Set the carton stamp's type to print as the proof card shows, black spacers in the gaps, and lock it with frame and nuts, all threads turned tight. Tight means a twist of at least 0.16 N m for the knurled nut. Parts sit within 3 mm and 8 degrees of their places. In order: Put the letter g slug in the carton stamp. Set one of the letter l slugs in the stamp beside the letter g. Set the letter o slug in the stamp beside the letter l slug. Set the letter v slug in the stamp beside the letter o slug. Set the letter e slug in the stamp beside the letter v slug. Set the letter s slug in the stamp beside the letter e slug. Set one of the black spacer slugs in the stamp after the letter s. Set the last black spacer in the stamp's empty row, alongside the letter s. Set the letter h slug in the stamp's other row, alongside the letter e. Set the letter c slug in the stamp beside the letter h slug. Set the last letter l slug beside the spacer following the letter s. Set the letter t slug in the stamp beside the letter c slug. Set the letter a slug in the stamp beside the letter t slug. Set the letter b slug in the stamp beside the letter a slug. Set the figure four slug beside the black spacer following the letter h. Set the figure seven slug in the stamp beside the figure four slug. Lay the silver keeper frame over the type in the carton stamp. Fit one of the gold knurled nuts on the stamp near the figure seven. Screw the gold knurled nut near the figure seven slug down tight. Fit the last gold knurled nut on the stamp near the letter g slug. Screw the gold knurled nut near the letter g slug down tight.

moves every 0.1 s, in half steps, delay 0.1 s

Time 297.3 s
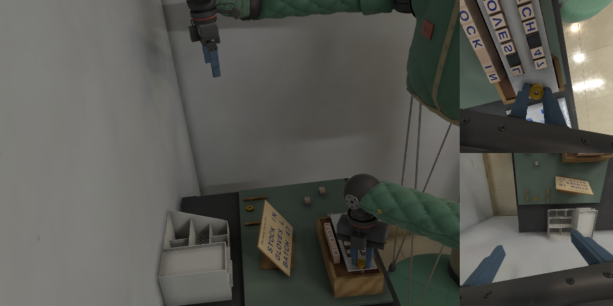C531 R472613552500600500522500402110e504599667 L552718461500600500577500437022e643646375

L502496502500612500500
L500496502500612500500e478480495
L500496502500612500500
L500496502500612500500
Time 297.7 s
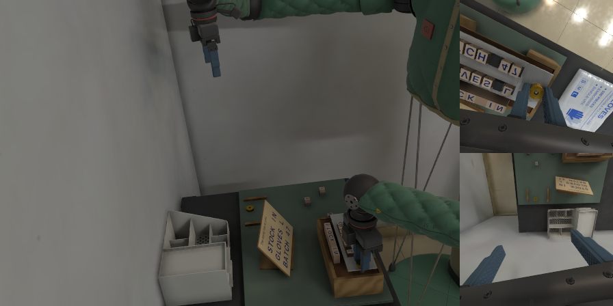C531 R472613552500600500522500402110e504599667 L553718461500600500503500400022e641641374

L500496504500612500500
L500496504500614502500
L500496504500610502500
L502496504500614500500e480484497
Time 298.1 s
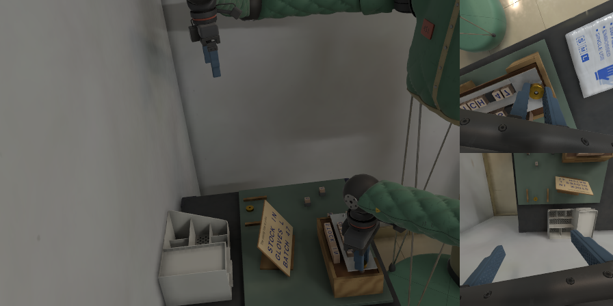C531 R472613552500600500522500402110e504599667 L553718461500600500426500433022e639638372

L502496504500610500500
L502496504500614500500
L502496504500612500500
L502496504500612500500
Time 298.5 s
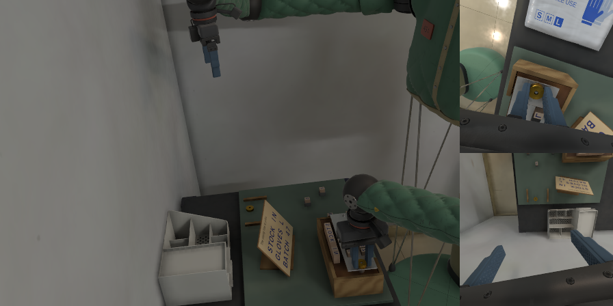C531 R471613552500600500522500402110e504599667 L552718461500600500400500500022e637634372

L502496504500612500500e478484499
L502496504500612500500
L502496504500614500500
L502496504500614500500
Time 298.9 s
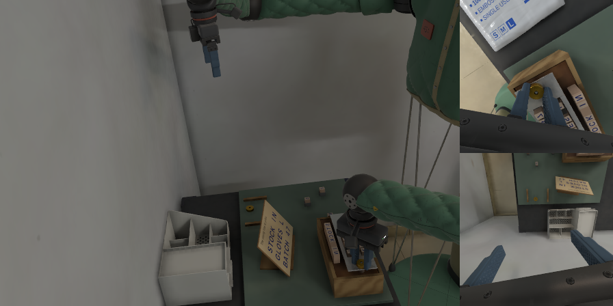C531 R472613552500600500522500402110e504599667 L552718461500600500443500582022e634630371

L502496504500614500500
L502496504500614500500
L502496504500582500500
L502496502500536500500
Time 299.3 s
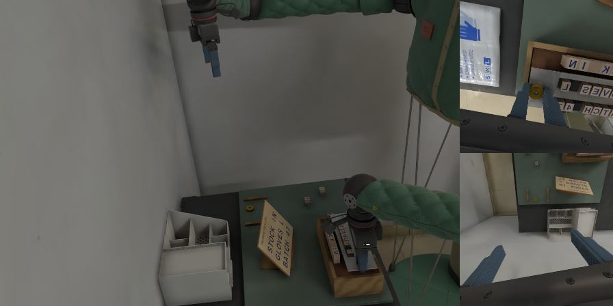C531 R472613552500600500522500402110e504599667 L552718461500600500512500599022e632628370

hold
hold
L502496502500486500510
L502496502500468500509
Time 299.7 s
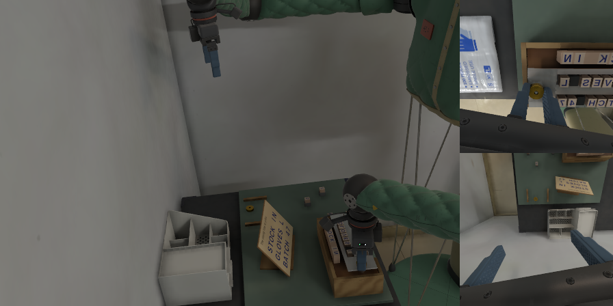C531 R472613552500600500522500402110e504599667 L552718461500600500516500599022e632627370

L502496502500438500500e494506502
L502496502500408500500
L502498502500392500500
L502498502500392500500
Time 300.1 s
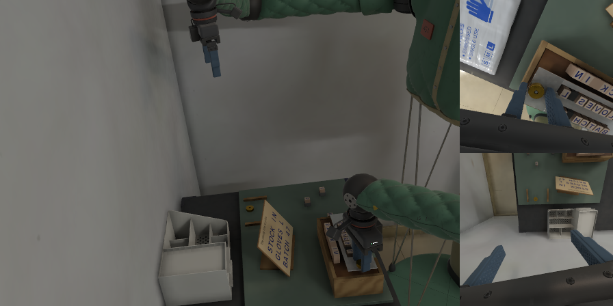C531 R472613552500600500522500402110e504599667 L553718461500600500455500589031e634629371

L500498502500392500500
L502498504500390500500
L502498502500388500500e500518506
L502496502500390500500
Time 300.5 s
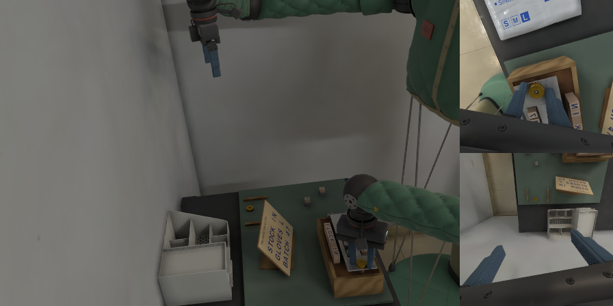C531 R472613552500600500522500402110e504599667 L553718461500600500407500536031e636633371

L500496502500392500500
L502498502500392500500
L502498502500392500500e498518508
L502498502500392500500
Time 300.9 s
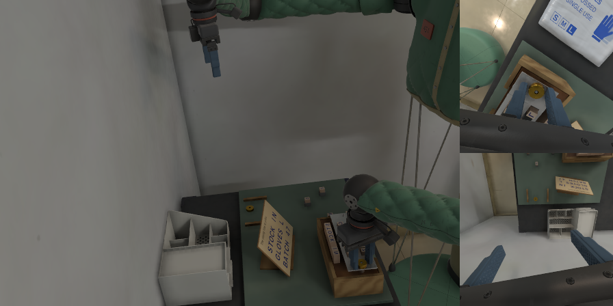C531 R472613552500600500522500402110e504599667 L553718461500600501411500455031e638636372

L500496502500390500500
L502498502500392498500
L502498502500392498500
L502498504500390500500e500520508
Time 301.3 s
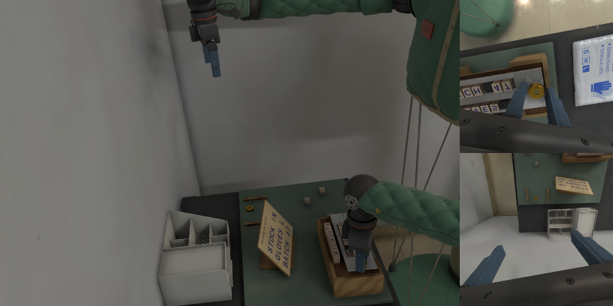C531 R472613552500600500522500402110e504599667 L552718461500600501484501401031e641641373

L502496504500392500500
L500496502500392500500
L500498502500390500500
L502498502500390500500
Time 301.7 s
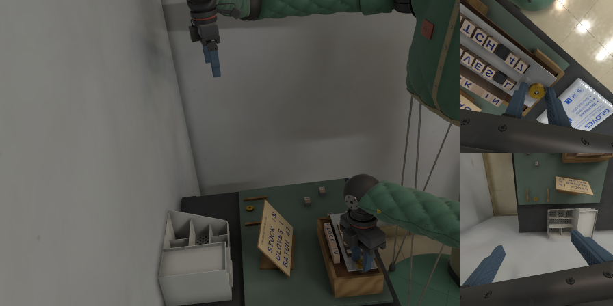C531 R472613552500600500522500402110e504599667 L552718461500600501554501416031e642643374

L502496502498392500500e502524510
L502496502498400500482
L500498502500448500500
L500498502500508500500
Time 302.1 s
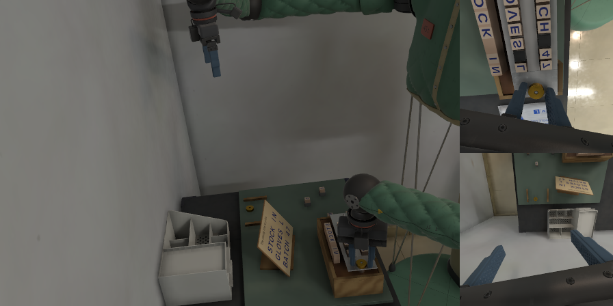C531 R472613552500600500522500402110e504599667 L552718461500600500597500475024e645648376

L502498502500560500500
L502498502500596500500
L502498502500610500500
L500498502500610502500e480480493
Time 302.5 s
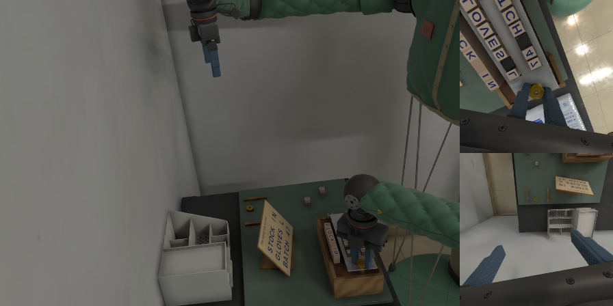C531 R472613552500600500522500402110e504599667 L553718461500600501564500424023e643645375

L500498502500612502500
L502498502500610500500
L502498502500610500500
L502498502500614500500
